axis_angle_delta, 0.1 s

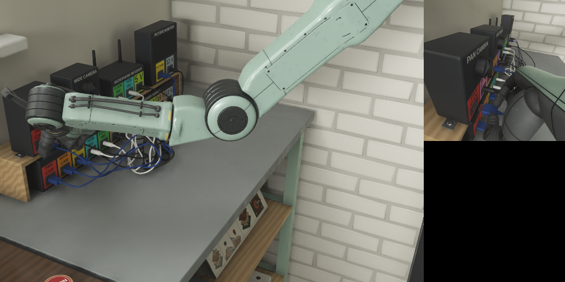R 741 205 124, 49 -5 -87, -3 -100 4, 6, tips 23 37 129, 24 72 132, 8 54 75, -14 53 67. Base. Camera -47 1004 707, 39 -80 -46, -90 -45 2

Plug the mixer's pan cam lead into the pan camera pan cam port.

position: 0.7 0.0 0.0; gripper: 0.0; thumb: 0.2 1.5 -0.7; index: 0.3 -1.5 -0.8; middle: 0.0 0.0 0.0; ring: 0.0 0.0 0.0
base: 0.0 0.0 0.0
